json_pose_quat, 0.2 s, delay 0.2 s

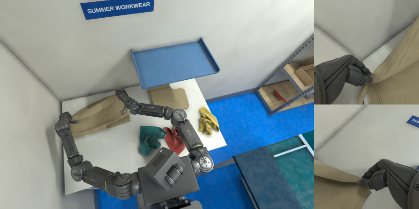R 677 185 192, 61 32 -73, 65 34 68, 0, tips 13 35 105, 18 47 107, 5 47 106, -11 39 102, -23 39 92. L 618 547 83, 17 4 -99, -96 -21 -17, 0, tips 13 -33 105, 18 -45 106, 4 -44 106, -11 -39 103, -24 -40 92. Base. Camera 28 111 1214, 44 -16 -88, -25 -97 6
{"right": {"position": [0.677, 0.185, 0.192], "rotation": [0.191, 0.482, 0.795, 0.315], "gripper": 0.000, "thumb": [0.013, 0.035, 0.105], "index": [0.018, 0.047, 0.107], "middle": [0.005, 0.047, 0.106], "ring": [-0.011, 0.039, 0.102], "little": [-0.023, 0.039, 0.092]}, "left": {"position": [0.618, 0.547, 0.083], "rotation": [0.068, -0.777, 0.624, -0.053], "gripper": 0.000, "thumb": [0.013, -0.033, 0.105], "index": [0.018, -0.045, 0.106], "middle": [0.004, -0.044, 0.106], "ring": [-0.011, -0.039, 0.103], "little": [-0.024, -0.040, 0.092]}, "base": [0.000, 0.000, 0.000]}

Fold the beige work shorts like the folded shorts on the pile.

{"right": {"position": [0.677, 0.168, 0.192], "rotation": [0.194, 0.489, 0.791, 0.313], "thumb": [0.021, 0.080, 0.071], "index": [0.015, 0.017, 0.090], "middle": [0.004, 0.032, 0.097], "ring": [-0.010, 0.039, 0.103]}, "left": {"position": [0.624, 0.533, 0.083], "rotation": [0.067, -0.771, 0.631, -0.054], "thumb": [0.020, -0.079, 0.072], "index": [0.015, -0.018, 0.091], "middle": [0.004, -0.029, 0.097], "ring": [-0.011, -0.038, 0.102], "little": [-0.023, -0.040, 0.092]}, "base": [0.004, 0.000, 0.018]}
